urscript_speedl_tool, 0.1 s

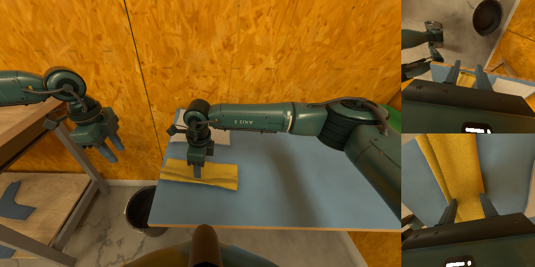R -5 424 324, 1 100 0, 15 0 99, 52. L -243 335 307, 15 99 0, 3 -1 100, 36. Base. Camera 1250, 0 65 76, 100 0 0

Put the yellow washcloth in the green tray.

speedl(in_tool([0.000, 0.000, 0.009, 0.00, 0.00, 0.00]), a=5) # right
rq_move(142) # right
speedl(in_tool([0.000, 0.000, 0.000, 0.00, 0.00, 0.00]), a=5) # left
rq_move(172) # left
set_base([0.000, 0.000, 0.00])
